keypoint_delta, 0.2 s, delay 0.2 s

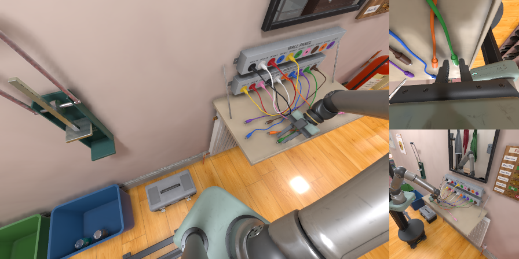R 389 573 306, -53 82 -24, 42 1 -91, 21. Camera 1476, 0 85 52, 100 0 0

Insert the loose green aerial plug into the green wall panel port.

R499507500510502480492502518
